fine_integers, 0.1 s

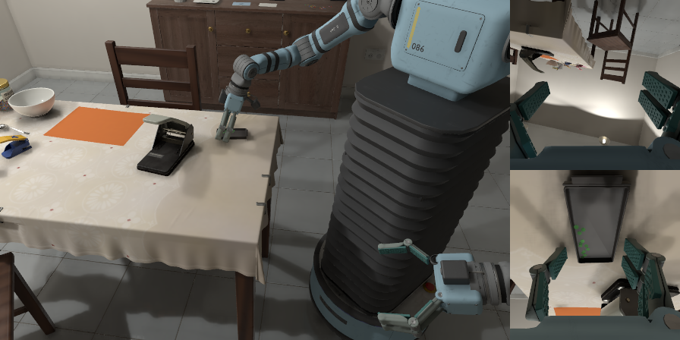R 384 -484 19, 30 -17 -94, 59 81 4, 80. L 530 243 128, 55 -74 -38, 74 64 -18, 120. Camera 925 398 666, -48 -62 -62, -80 61 1
38448,-48415,1934,8716,26561,-955,7998,53037,24254,12776,7356,19026,-7307,12000

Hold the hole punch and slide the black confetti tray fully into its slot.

38398,-48341,1915,8605,26551,-830,5094,53028,24259,12773,7355,19023,-7307,12000
